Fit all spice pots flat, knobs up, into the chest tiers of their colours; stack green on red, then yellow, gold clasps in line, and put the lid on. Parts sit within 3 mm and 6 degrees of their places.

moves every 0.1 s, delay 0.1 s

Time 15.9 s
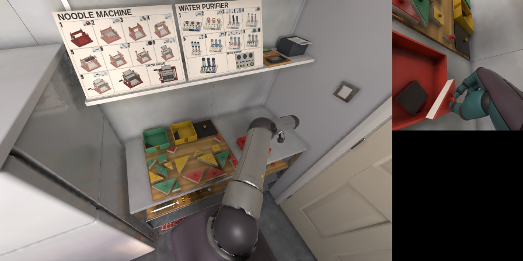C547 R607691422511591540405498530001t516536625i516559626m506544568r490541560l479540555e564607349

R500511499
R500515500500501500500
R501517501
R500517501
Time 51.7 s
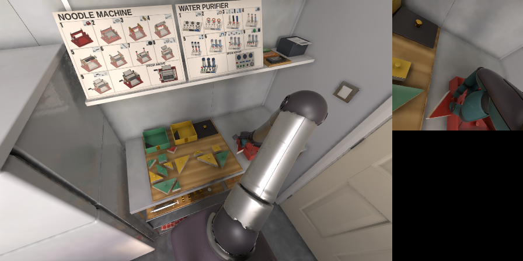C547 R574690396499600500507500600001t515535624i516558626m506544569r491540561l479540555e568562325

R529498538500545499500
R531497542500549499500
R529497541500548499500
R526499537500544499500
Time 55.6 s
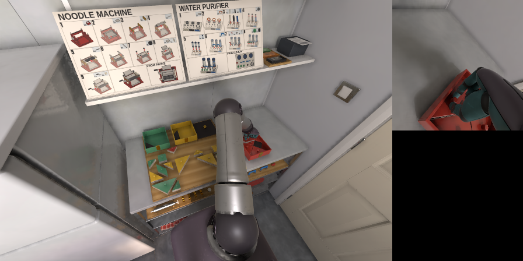C547 R591703418499600499583501556001t515535624i516558626m506544569r491540561l479540555e529588354

hold
R500501499
hold
hold
hold
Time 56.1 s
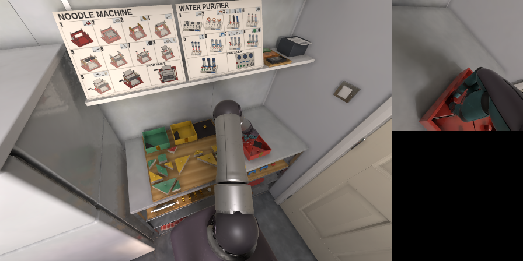C547 R591705418499600499583501556001t515535624i516558626m506544569r491540561l479540555e529590354

R500500499t500504499i500496499r500501499
Rt500501500i500499500r500500499
R500500499t500499500i500501500r500499500
Rt500497500i500503500r500499501
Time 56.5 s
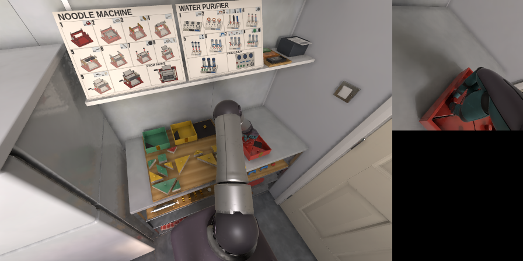C547 R591705418500600499583501556002t515534625i516558626m506544569r491541561l479540555e529590354

R499494499t500495500i499505500
R499487499t500494500i499508500m500500502r500500502l500500502
R499474499t500496500i499506500m500499503l500499503
R498465498500499500500i500503500m500499503r500500502
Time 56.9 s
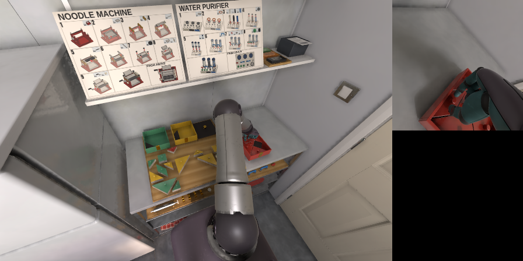C547 R591703418500600499583501556010t515529625i515564626m507544570r491540562l479540556e529589354

R488463497500493500500m500500502r500500502l500499502
R476467495500484500500m500500502
R456478493500472500500r499500502l501500501
R440488491500462500500m500500502
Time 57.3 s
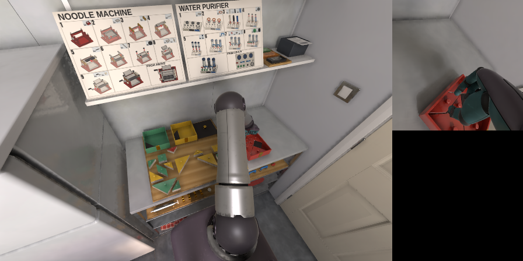C547 R586692418500600499577501564012t515528624i515566626m507543573r491540565l478539559e529579350

R427496489500455500500
R422499488500451500500
R420500488500449501500
R420500488500449501500
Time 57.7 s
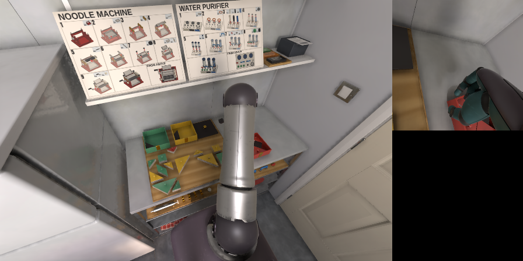C547 R563691415501600498536501593012t515528624i515566626m507543574r490540566l479539559e534567343

R421500488501449502500
R422500488501450502500
R424500489501452502500
R426499489501453501500
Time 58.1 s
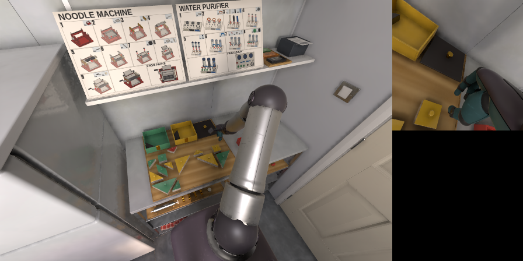C547 R536692411501600498478502597012t515528624i515566626m507543574r490540566l479539559e551565338

R426498490501453501500
R425497491501451502500
R424497491501450502500
R423498490500449502500
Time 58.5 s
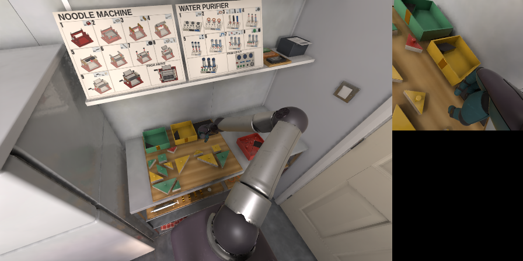C547 R510692408502600500429502571012t515528624i515566626m507543574r490540566l479539559e575584336

R422499488500449502500e487576526
R421501487499449502500e465565532
R422502487500451501500
R425504487500452501500
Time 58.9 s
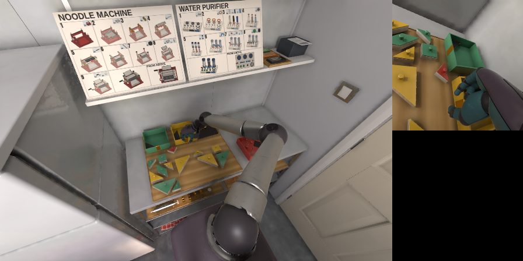C547 R484692405501600500402501520012t515528624i515566626m507543574r490540566l479539559e574610343

R436510489500459501500e436535527
R452518491500469501500
R471522494500481500500
R486520496
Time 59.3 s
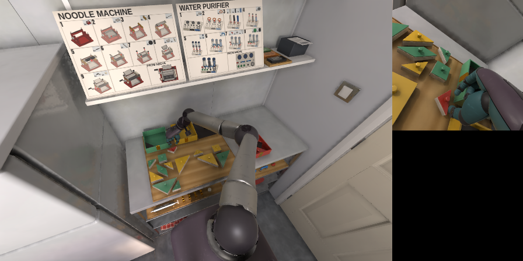C548 R464696402500600500403500475012t515528624i515566626m507543574r490540566l479539559e554622353

R496514498
R500507499
hold
hold
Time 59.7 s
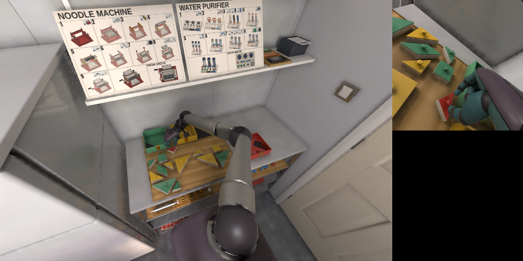C547 R462700402500600500405500470012t515528624i515566626m507543574r490540566l479539559e549625355

hold
R500509499t500505500i500494500
R501517499500501501500
R501518499t500505500i500494500
R501511499t500505500i501493500
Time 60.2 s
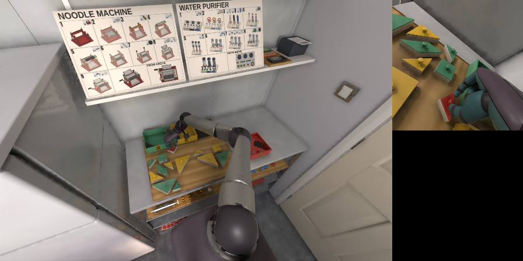C547 R462704401500600500404500471005t515532624i515561626m507543574r490540566l479539559e548627355

R500504499500500500500t500504500i501494500
Rt500505500i501493500
Rt501503499i501495498m500500499
Rt501505498i501494497m500500497r500501498l500500498
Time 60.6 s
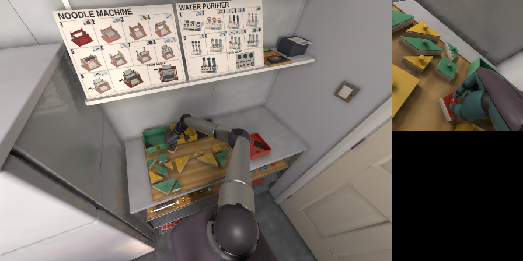C547 R462705402500600500404500471001t515534625i516557627m507543574r490540566l479539559e548628355

Ri501495497r500500497
R501500499m500500497l500500497
Rm500500497r500500497
hold
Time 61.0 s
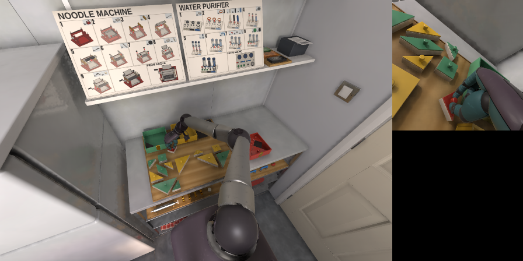C547 R462706402500600500404500471001t515534624i516557626m507543571r490540563l479539557e548629355

Rm500501498r500501498l500501499
R500498499
R500494499
R500487499
R501474499
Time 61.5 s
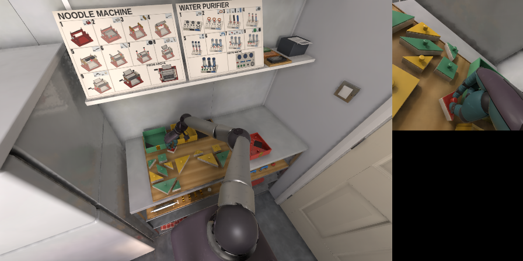C547 R462705401500600500404500471002t515534624i516557626m507544568r490541561l478540555e548628355

R502464500e506484500
R509459500500503500500
R519462500500506500500
R539472500500512500500
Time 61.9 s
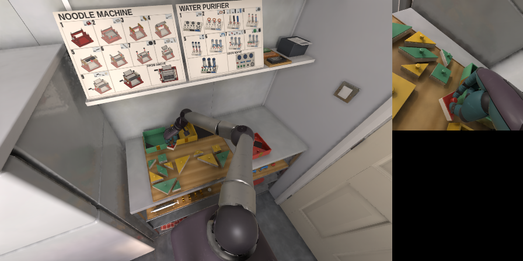C547 R463694402500600500404500472002t515534624i516557626m507544568r490541561l478540555e551624354

R556482500500517500500
R572491500500522500500e564486470
R580496501500524500500
R584499501499525500500
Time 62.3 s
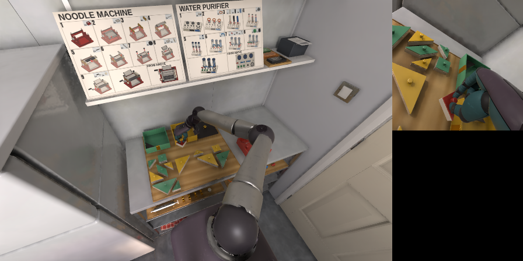C547 R482689402500600500400500492002t515534624i516557626m507544568r490541561l478540555e567616348

R585499501499526500500
R584500500499526500500e552490454
R584499500500526500500e547492453
R584500500500526500500
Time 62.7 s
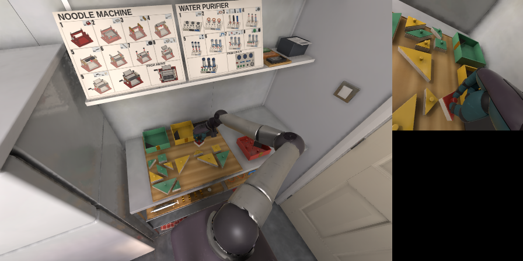C547 R510688402500600500402500522002t515534624i516557626m507544568r490541561l478540555e586612334

R585500500500526499500
R584500500500525499500
R584499501500525499500e526494458
R584499501500526500500e523497459
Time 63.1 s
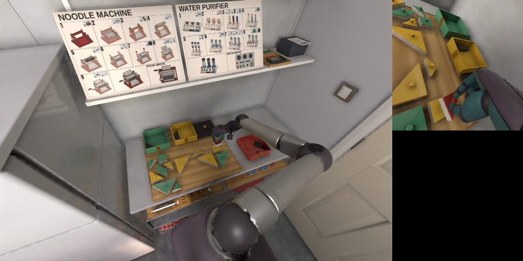C547 R538689402500600500413500550002t515534624i516557626m507544568r490541561l478540555e599609318

R584499501500526500500
R584499500500526500500
R584499500500526499500
R584499500500526499500e510496473
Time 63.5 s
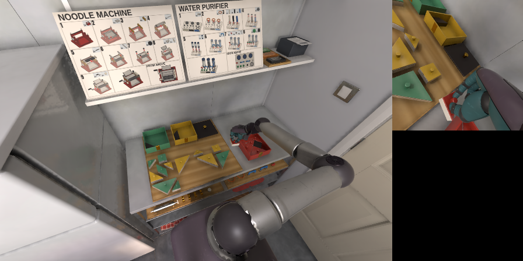C547 R563689403499600500429500571002t515534624i516557626m507544568r490541561l478540555e605608305

R584499501500526499500
R584500500500526499500
R582500500500525499500
R575502500501523499500
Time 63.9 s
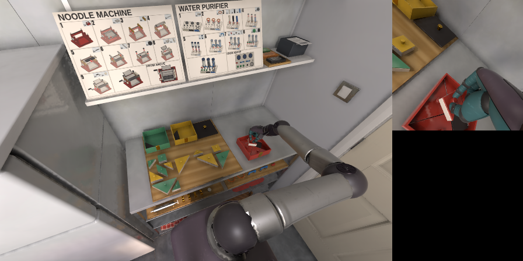C547 R595689403500600499457501590002t515534624i516557626m507544568r490541561l478540555e608606298

R563504500501520500500e502507495
R544506500500514500500e501509498
R526507500500508500500
R511504500
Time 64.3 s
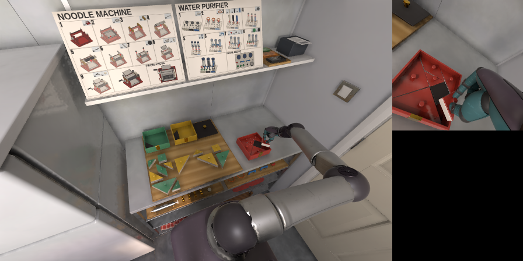C547 R615690403499600500478500597002t515534624i516557626m507544568r490541561l478540555e609608296

hold
R500500499
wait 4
R498499499
hold
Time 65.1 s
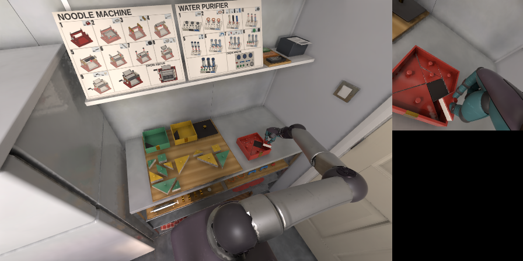C547 R617691403500600500479500598002t515534624i516557626m507544568r490541561l478540555e609609296

hold
hold
R499500499500502499500
R499503499499504498500t501504499i500496499
R499507499
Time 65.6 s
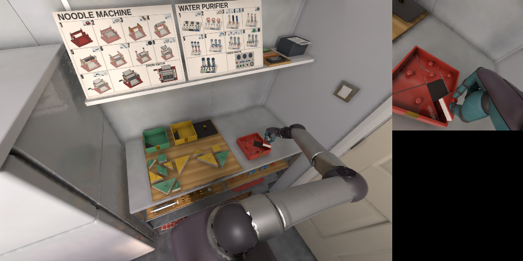C547 R617691403500600500480500598002t515534624i516557626m507544568r490541561l478540555e609609296

R500511499
R500514500
R501517500
R501518500
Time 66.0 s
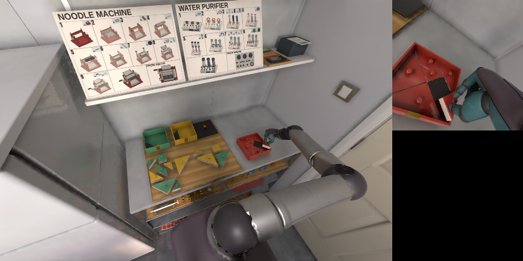C547 R617695403501600499483501598002t515534624i516557626m507544568r490541561l478540555e608609297

R500518499
R499517499
R499516499
R499513499
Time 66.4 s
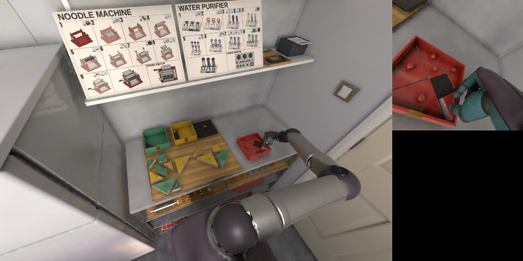C547 R617701403501600499482501598002t515534624i516557626m507544568r490541561l478540555e608613298

R499509500
R499505499
hold
hold
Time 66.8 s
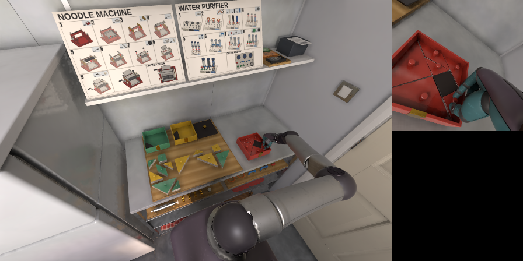C547 R617705403501600499482501598002t515534624i516557626m507544568r490541561l478540555e608615299

hold
R499500499i501496499
Rt500501500i500499500
Rt500499500i500501500
Rt500497500i499503500
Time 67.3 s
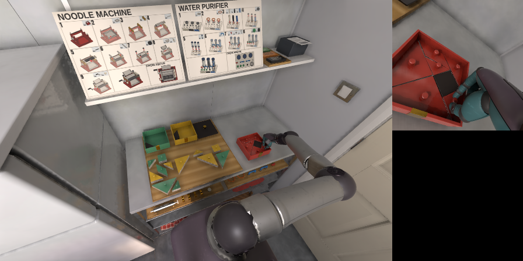C547 R617705403501600499483501598002t515534624i516558626m507544568r490541561l478540555e608615299

R500493500t500495500i499505500
R500485500t500493500i499509499m500500502r500500502l500500502
R500471499t500496500m500499503r500499503l501499503e501483495
R499462499t500499500i500504500m500499504e501478493
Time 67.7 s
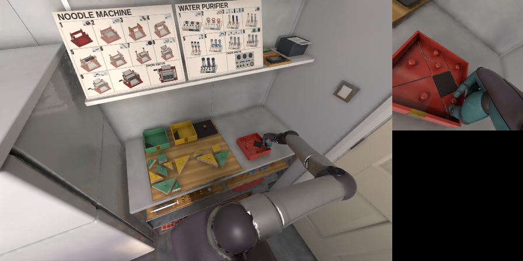C547 R617704403501600499482501598009t515529624i515562626m507544569r490541561l478540556e608614299

R499462499m499499503r500500502l501499502e501480492
R499470499i500499500m499500502r500500502e500483495
R499482499m500500502l500500501
hold
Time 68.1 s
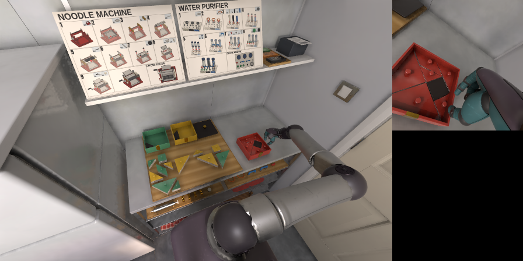C547 R617693403501600499483501598012t515528624i515567626m506543573r490540564l479539559e608608297

Rr500500501
hold
hold
R490500497500499500500
R478500494500497500500
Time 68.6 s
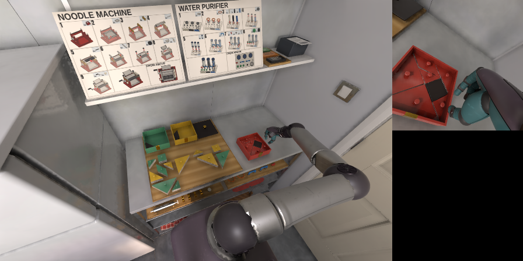C547 R617690403501600499483501598012t515528624i515566625m507543574r490540566l479539559e608606296

R459501490500494500500
R442502486500492500500
R428503483500490500500e497479498
R421504481501490501500e494476503
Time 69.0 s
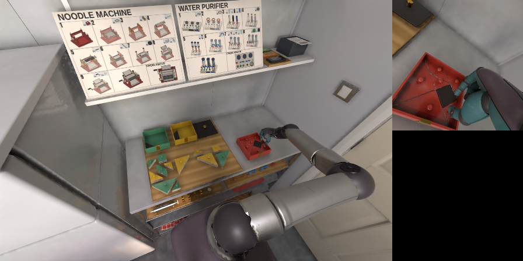C547 R609691402501600499478501598012t515528624i515566625m507543574r490540566l479539559e608602295

R418504480501489501500e491474508
R418504480500489501500e487472516
R417504480500488501500
R417504480500489501500
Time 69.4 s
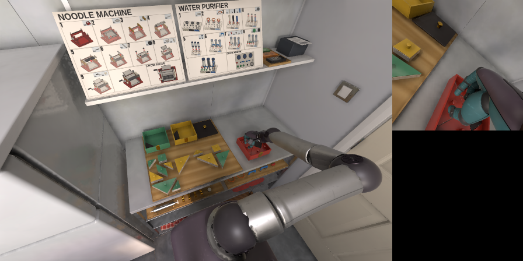C547 R579692396501600500465501594012t515528624i515566625m507543574r490540566l479539559e605593298

R417504480500489501500
R417504480500489500500
R418504480500488500500
R420505480500489501500
